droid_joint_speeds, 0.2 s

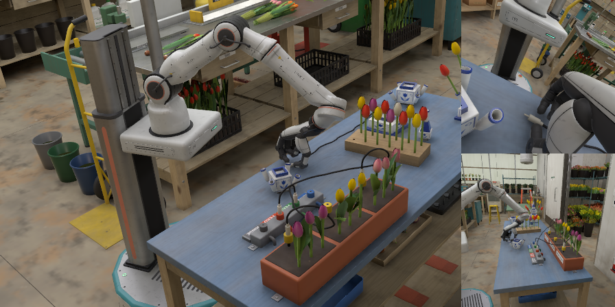R joints -3 50 82 -136 -105 58, 530 41 5, -10 -10 -99, -91 40 5, 11, tips 24 44 154, 25 90 156, 9 61 105, -14 57 94, -30 56 85. Torso joints 517. Base. Camera 1178 -1551 997, -43 77 -47, 89 44 -11

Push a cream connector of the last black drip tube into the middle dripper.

[0.00, 0.07, -0.01, -0.04, 0.08, -0.05, 0.92, 0.000, 0.000, 0.000, 0.000, 0.000, 0.000, 0.000, 0.000, 0.000, 0.000, 0.000, 0.000, 0.000, 0.000, 0.000, 0.000, 0.000, 0.000, 0.00]
